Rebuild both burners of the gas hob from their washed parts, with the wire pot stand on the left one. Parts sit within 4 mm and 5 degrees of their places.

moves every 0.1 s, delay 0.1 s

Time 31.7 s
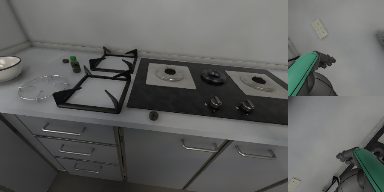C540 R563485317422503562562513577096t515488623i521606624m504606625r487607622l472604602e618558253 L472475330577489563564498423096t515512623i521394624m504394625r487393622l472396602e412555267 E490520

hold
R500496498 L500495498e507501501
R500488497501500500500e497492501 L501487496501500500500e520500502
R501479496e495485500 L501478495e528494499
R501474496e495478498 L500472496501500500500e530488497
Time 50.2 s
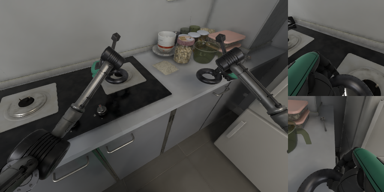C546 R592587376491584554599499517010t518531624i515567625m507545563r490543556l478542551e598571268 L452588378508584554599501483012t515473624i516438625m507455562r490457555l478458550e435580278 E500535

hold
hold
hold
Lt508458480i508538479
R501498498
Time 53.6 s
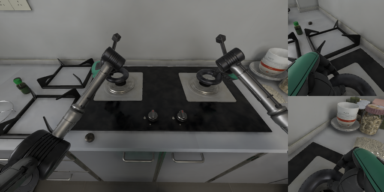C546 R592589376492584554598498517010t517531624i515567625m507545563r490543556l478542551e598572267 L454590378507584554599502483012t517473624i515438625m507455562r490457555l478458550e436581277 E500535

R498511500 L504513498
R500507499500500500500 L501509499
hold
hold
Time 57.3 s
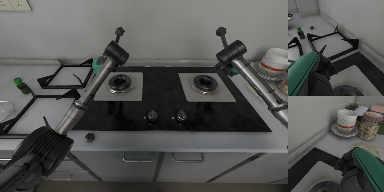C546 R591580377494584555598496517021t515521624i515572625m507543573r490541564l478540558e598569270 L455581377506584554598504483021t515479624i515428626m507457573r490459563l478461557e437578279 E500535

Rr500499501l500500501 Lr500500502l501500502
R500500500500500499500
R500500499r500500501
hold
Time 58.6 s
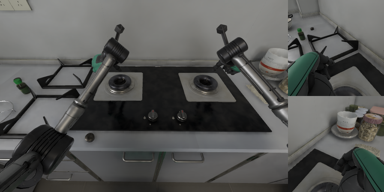C546 R591578377494584554598495517021t515522624i515572625m507544574r490540566l479539560e598568270 L455580377506584554598504483070t515512623i515399625m507456574r490459566l479461559e437578280 E500535

Ri500501500
Rt499494501i499508501
Rt499483502i499520502
Rt500473500i500527499
Rt500473498i501524497
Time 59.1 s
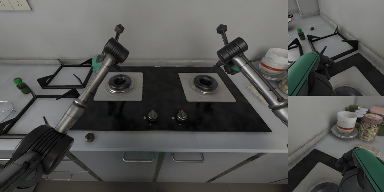C546 R591578377494584554598495517040t515510626i514587627m507544574r490540566l479539560e598568270 L455580377506584554598504483070t515512623i515399625m507456574r490459566l479461559e437578280 E500535

hold
hold
hold
hold
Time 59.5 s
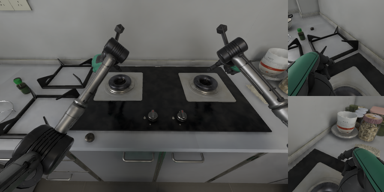C546 R591578377494584554598495517071t515488623i515606624m507544574r490540566l479539560e598568270 L455580377506584554598504483070t515512623i515399625m507456574r490459566l479461559e437578280 E500535

hold
B500503500
B499509500
B497516500
B496523500
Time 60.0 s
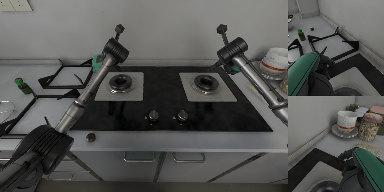C546 R591579377494584554598496517071t515488623i515606624m507544574r490540566l479539560e598568270 L455580377505584554598505483070t515512623i515399625m507456574r490459566l479461559e437577280 E500535

B496530500
B495536499
L499500500 B494542499
B493547499
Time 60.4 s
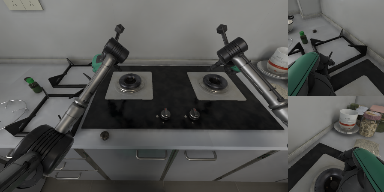C546 R591579377494584554598496517071t515488623i515606624m507544574r490540566l479539560e600568271 L455580377506584554598504483070t515512623i515399625m507456574r490459566l479461559e439577280 E500535

B492552499
B491556499
B491560499
B491562499
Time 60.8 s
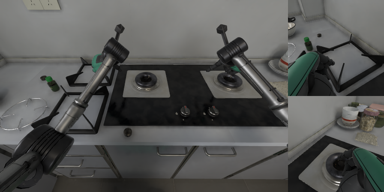C546 R591578377494584555598495517071t515488623i515606624m507544574r490540566l479539560e598568270 L455580377506584554598504483070t515512623i515399625m507456574r490459566l479461559e437578280 E500535

B490564499
B490565499
B490565499
B490565499
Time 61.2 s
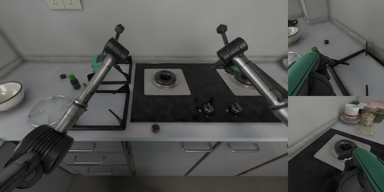C546 R591578377494584555598495517071t515488623i515606624m507544574r490540566l479539560e598568270 L455580377506584554598504483070t515512623i515399625m507456574r490459566l479461559e437578280 E500535

B491564498
B491562498
B491558499
B492555499
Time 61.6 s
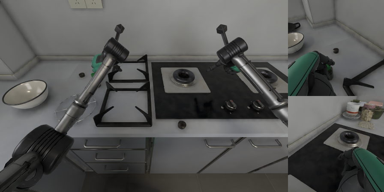C546 R591578377494584554598495517071t515488623i515606624m507544574r490540566l479539560e601568271 L455580377506584554598504483070t515512623i515399625m507456574r490459566l479461559e441578280 E500535

B493550499
B493546499
B494540500
B495534500
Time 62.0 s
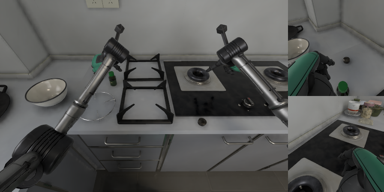C546 R591578377494584554598495517071t515488623i515606624m507544574r490540566l479539560e598568270 L455580377506584554598504483070t515512623i515399625m507456574r490459566l479461559e438578280 E500535

B496528500
B496521499
B498514499
B499507500
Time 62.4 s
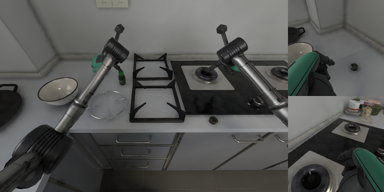C546 R591578377495584554598495517071t515488623i515606624m507544574r490540566l479539560e599568270 L455580377506584554598504483070t515512623i515399625m507456574r490459566l479461559e439578280 E500535

hold
hold
hold
hold
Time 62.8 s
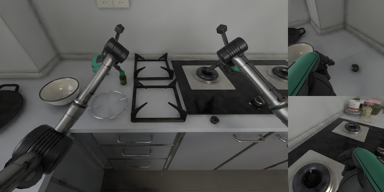C546 R591579377494584554598495517071t515488623i515606624m507544574r490540566l479539560e598568270 L455580377506584554598504483070t515512623i515399625m507456574r490459566l479461559e437578280 E500535

hold
hold
R496503488498501500500t500506502i500494502 L497503505498504501500t500493501i500501500
R492506475496502500500t500513502i500487502 L493506510497508502500t500488501i500506500
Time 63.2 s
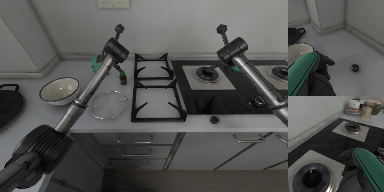C546 R590579375495584554598496517070t515489623i515604624m507544574r490540566l479539560e598569270 L455580378506584553598505481068t515511623i515400625m507456574r490459566l479461559e437577280 E500535

R487509464495502500500t501515500i500484499 L489509515495512502500t500486501i500510500
R485510458494502500500t501512497i500488496 L488510518494514502500t500488496i500508499
R485511455493503500500t500509491i500490488e509507483 L486511519494515503500t500488488i500509490
R485512454492503500500t500511484i500490484e508506484 L487512520494516503500t501488483i501511483
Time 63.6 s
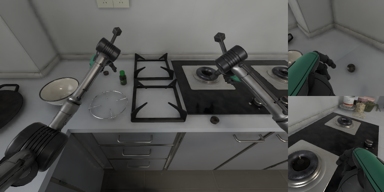C546 R586583361496588548599496515045t516506623i515587622m507544574r490540566l479539560e601572264 L451584384512588545593506465046t515494622i515410625m507456574r490459566l479461559e434576281 E500535

R484512453492503500500t501509489i500496494e507506485 L487512520494516503500t501492490i501508489
R483511455492503500500t500508499i501493498m500500499r500500498l500501499e511498487 L487512520494516503500t500493499i501508496m500500499r500500499l500500499
R485510460493502501500t500501497i501499497m499500500r500500499l500501500e525471494 L488510518495515502500t500499497i500501497m499500500r500500501l501500500
R488509464494502501500t500505498i501495498m500500499l500500499e532452499 L489508516495513502500t499496498i500504498r500501500
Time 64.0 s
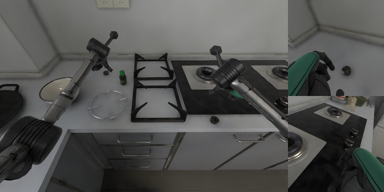C546 R578588340498592539599498511028t516517612i516576611m506544573r490540565l479539559e608569257 L445590393518593532581505441028t516483610i516424611m506456574r490459565l479461559e430570284 E500535

R491510464493503500500t500514494i501488496m500500497r500500498l500500498e526450502 L490509515495512502500t500488496i501511496m500500497r500500498l500500498
R490510461492503500500t501520493i502481493r500500497e518454503 L490509517495513502500t500502500i500498500m500500501r501500500l500500501
R489510460492503501500t500495498i500503498m500499500r500500499l501500500e512460503 L489510518496513503500t500504499i500498498r500500501l500500501
R490509465494503501500t500486501i498514501m500500502r500500502l500500502e508471502 L491508515496511502500t500508499i499493499m500500502
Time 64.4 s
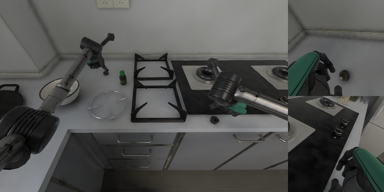C546 R574592326500595531600498508006t516532605i518562605m506544571r490540563l479539557e616554258 L441594398520596522570502429023t516479608i516427609m506456573r490460565l479461559e430566287 E500535

R493506475495502501500e504481502 L494505510497507502500t500503499
R497503487m500500502r500500502e502490501 L497502504499504501500
Ri500501500
Rm500500501
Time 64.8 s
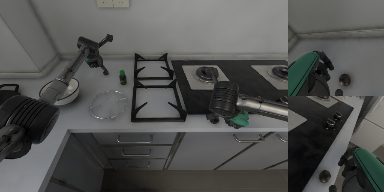C546 R571595317500596526600499506030t516516607i516578608m506543574r490540566l478539559e618545259 L439596402520597516563501422030t516484607i516422608m506456574r490460566l479461560e432560290 E500535

hold
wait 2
R500500500 L501500501
hold
hold
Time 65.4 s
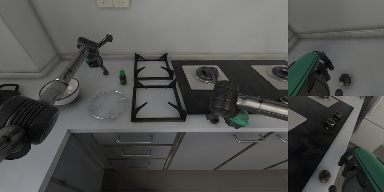C546 R571595317499597526600499506030t516516607i516578608m506543574r490540566l478539560e618545259 L439596402520597517563501422030t516484607i516422608m506456574r490460566l479461560e432560290 E500535

hold
R501512505 L501511503
R502523510 L502523507
R502527511 L503527509
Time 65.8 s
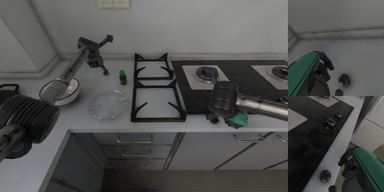C546 R572598318500597526600499506030t516516607i516578608m506543574r490540566l478539560e617547260 L439599403520597517563501422030t516484607i516422608m506456574r490460566l479461560e435558291 E500535

R502524508 L503524508501499500500
R501519504 L502518505
R501514502 L501513502
L500506500
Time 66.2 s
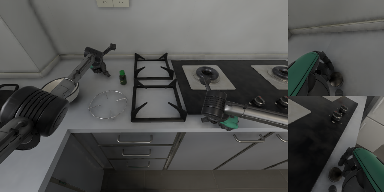C546 R572608321499597526600499506030t516516607i516578608m506543574r490540566l478539560e616550260 L440609406520597517563501423030t516484607i516422608m506456574r490460566l479461560e441553293 E500535

R501503500
hold
Rt499500500
Rt499502499i500497500 Lt500498500i501503500
R501500501t500505499i500495500 L502500501t500495500i501505500
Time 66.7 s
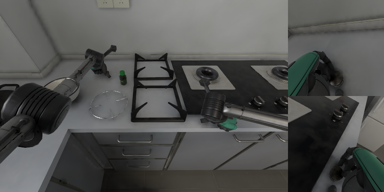C546 R572608322499596526600500506030t516516607i516578608m506543574r490540566l478539560e616550260 L440609406520596518563501423029t517483607i516422608m506456574r490460566l479461560e441553293 E500535

R501498502 L503497501i501505500
R500497502t500501500i500499500 L503496500t500497499i500502499
Rt501505499i501495498m500500499r500500499l501500499 Lt500491498i501508497m500500498r500500498l500500498
Rt501512497i502488495m500500497r500500497l501500497 Lt501485495i502514494m500500497r500500497
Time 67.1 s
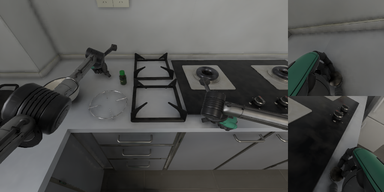C546 R572608322499597526600499506023t516520606i516573608m506543574r490540566l478539560e616550260 L441609406520597517563501423022t517479606i517427607m506456574r490460566l479461560e441554293 E500535

Rt501519494i503482492 Lt500502500i500499501m500500501r500500501l500500501
Rt501515496i502487496m500500497r500500497l500500497 Lt500506501i499497502m500500502r500500502l500500501
Rt501510497i501492498m500500497r500500497l501500498 Lt500502501i500501501m500500501r500500501
Rt501504499i501495500m500500497r500500497l501501498 Lt501496500i501506499m500500497r500500497l501500498
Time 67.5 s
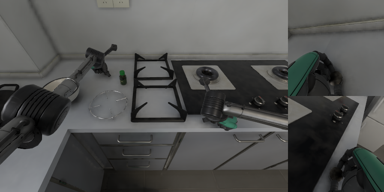C546 R572607322499597526600499506014t517526606i517568606m506544571r490540563l479539556e616550260 L441608406519597518563501423018t517477606i517430607m506456574r490460566l478461559e441554293 E500535

Rm500500497r500500497l500501498 Lt500493499i501508498
Rt500504498i501495498m500500497r500500497l500500498 Lt500497500i500503501m500500501r500500501l500500501
Rt500508498i501492498m500500497l500500498 Lt500499500i500501501l500500501
Rm500500497r500501498l500501498 Lt500496499i500503499m500500499r500499499l500500499
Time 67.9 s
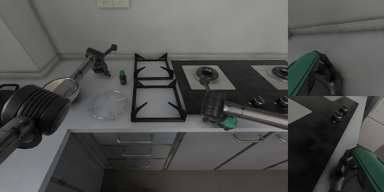C546 R572607322499597526600499506014t517526606i518567607m506544566r491540559l479540553e616550260 L441608406520596518563501423015t517475606i517434607m506456573r490460565l479461559e440554293 E500535

Lt501493497i501506497m500500497r500500497
Rm500501498l500501499 Lm500500497r500500497l501499497
R500501500r499501499l500501499 Lt500492497i501508497m500500497r500500497
Lm500500497r500500497l501499498
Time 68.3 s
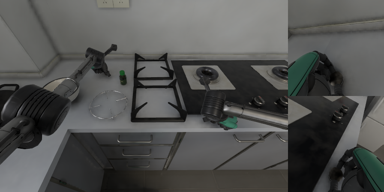C546 R572607322499597526600499506014t517526606i517567607m506544564r491541557l479541552e616550260 L441608406519596518563501423014t518474606i517434607m506456570r490460563l479461557e441554293 E500535

Lm500500497l500500498
Rr500502499 Lm500500497r500499497l500500498
hold
Lm500500497r500499497l500499498
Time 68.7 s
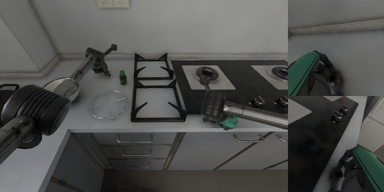C546 R572607322499597526600499506015t517526606i517567607m506545563r490542556l478542551e616550260 L441608406519596518563501423014t518474607i517434607m506456567r490460559l479460554e441554293 E500535

hold
L500501501
Lm500499498r500499499l500499499
hold
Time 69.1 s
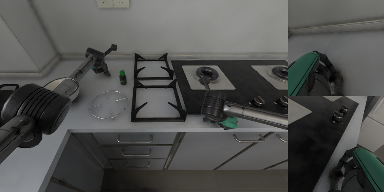C546 R572607322499596526600499506015t517526607i517567607m506545563r490543556l478542551e616550261 L441608406519597518563501423014t518474607i517434607m506456564r490459557l478459552e441554293 E500535

hold
R500492501 L500490500
R500484501 L500479498500499500500
R499478504 L501473492500495500500
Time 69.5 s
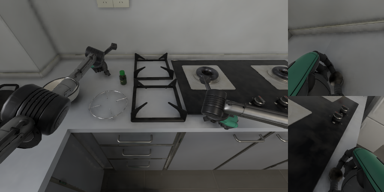C546 R572604322499597526600499506015t517526607i517567608m506545563r490543556l478542551e616549260 L441604405519596518564501423014t517473606i517434608m506455562r490458556l478458551e439555292 E500535

R498479509e497492507 L502477484499491500500
R495482519500501500500e492494514 L505482478499487499500
R494485529e488497519 L506487473499483499500
R492487536e484499522 L506490471499481499500
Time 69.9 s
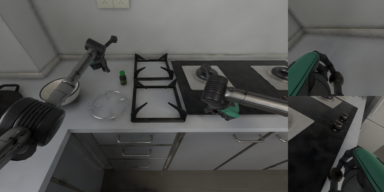C546 R571596330499597526600499505015t517526607i517567608m506545563r490543556l478542551e613547266 L443596397516596521577501436014t517473606i517434608m506455562r490458556l478458551e434564288 E500535

R492487539500500501500e482499523 L506490471499481500500
R491487539e480497523 L506488471499481500500
R491488539e478497523 L506489470499481499500
R491487539501501501500e476497523 L506488471499481499500
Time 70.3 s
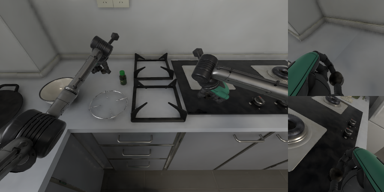C546 R567592344498597525600500505015t517526607i517567608m506545563r490543556l478542551e607546273 L445592386512596524590500457014t517473606i517434608m506455562r490458556l478458551e434568286 E500535

R491488539e476495522 L506490471498481499500
R492488538 L507489471498481500500
R493489534 L506489473499482500500e506501500
R495491525 L505491479499486500500e506500500
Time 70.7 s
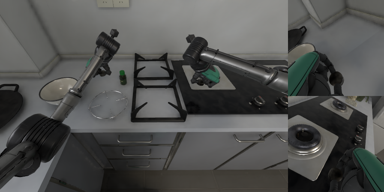C546 R564587361498597525600502504015t517526607i517567608m506545563r490543556l478542551e596544282 L447587374506596526599499483014t517473606i517434608m506455562r490458556l478458551e436571284 E500535

R496493518501500500500 L505491487500491500500t500493498i502509496r499499499e529509495
R498496511 L502496491499494500500e542515491
R500499505 L500501494498496500500e528510494
R500500501 Le509503498
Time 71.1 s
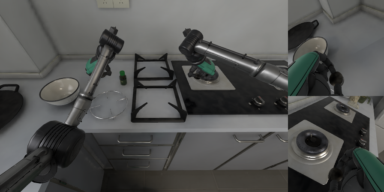C546 R562585368497597525600502504015t517526607i517567608m506545563r490543556l478542551e590542287 L448585369503597526600498496014t517473607i518434608m506455562r490457556l478458551e446575282 E500535

hold
L500499500
hold
hold
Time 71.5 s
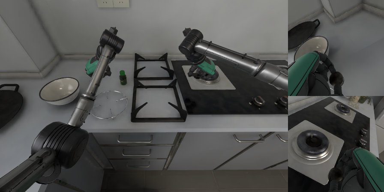C546 R562584368498597526600502504015t517526607i517567608m506545563r490543556l478542551e590542287 L448585369503597525600498497014t517473607i518434608m506455562r490457556l478458551e448575282 E500535

L501499499
R500500499
hold
hold
